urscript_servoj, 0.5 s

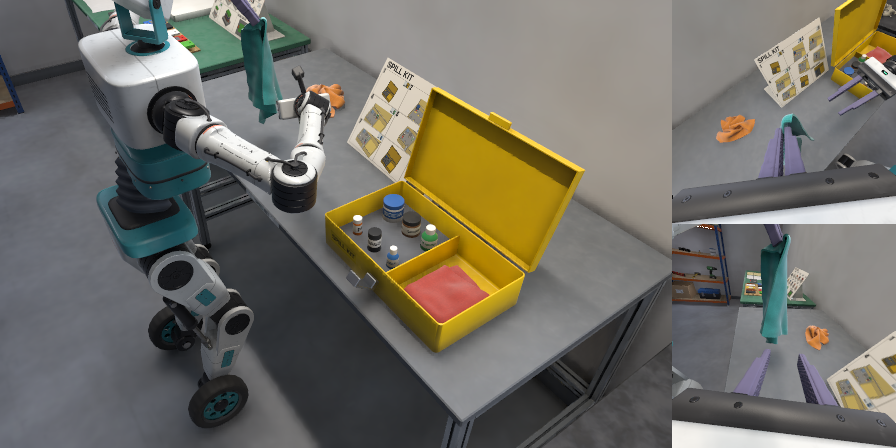R joints 74 75 -77 130 117 -32 -36, 403 -82 252, 27 86 -44, 96 -29 1, 50. L joints 123 53 -75 118 108 -87 37, 414 136 421, 47 -33 -82, -58 -81 -1, 4. Torso joints 360. Base. Camera -256 -1285 994, 42 63 -65, 83 -56 -1
servoj([1.2971, 1.3162, -1.3397, 2.2757, 2.0507, -0.5663, -0.6326]) # right
rq_move(155) # right
servoj([2.1439, 0.9282, -1.3062, 2.0608, 1.8793, -1.5175, 0.6398]) # left
rq_move(247) # left
set_torso([0.360])
set_base([0.000, 0.000, 0.0000])

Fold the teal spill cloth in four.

servoj([1.2182, 1.2202, -1.3664, 2.2423, 1.9993, -0.4071, -0.6552]) # right
rq_move(149) # right
servoj([2.2506, 0.8181, -1.3889, 2.0922, 1.7934, -1.5959, 1.0509]) # left
rq_move(255) # left
set_base([0.000, 0.000, 0.0004])
